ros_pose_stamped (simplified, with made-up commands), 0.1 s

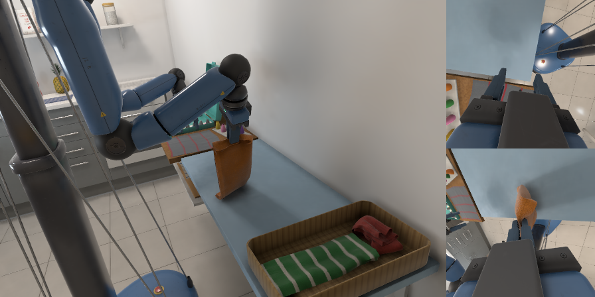R 414 -146 226, 4 40 -91, 2 -91 -40, 8. L 369 267 141, 0 -42 -91, -100 0 0, 60. Base. Camera 144 -899 540, 27 88 -40, 93 -34 -11
right_pose: {position: {x: 0.4138, y: -0.1465, z: 0.2259}, orientation: {x: -0.978, y: -0.006, z: -0.024, w: 0.207}}
right_gripper: {position: 0.0078}
left_pose: {position: {x: 0.3688, y: 0.2666, z: 0.1406}, orientation: {x: 0.689, y: -0.692, z: 0.154, w: 0.152}}
left_gripper: {position: 0.0602}
base: {forward: 0.0000, left: 0.0000, turn_left: 0.000}

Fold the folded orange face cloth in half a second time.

right_pose: {position: {x: 0.4136, y: -0.1726, z: 0.2042}, orientation: {x: -0.987, y: -0.003, z: -0.013, w: 0.157}}
right_gripper: {position: 0.0068}
left_pose: {position: {x: 0.3687, y: 0.2664, z: 0.1407}, orientation: {x: 0.689, y: -0.692, z: 0.154, w: 0.152}}
base: {forward: 0.0000, left: 0.0001, turn_left: 0.000}
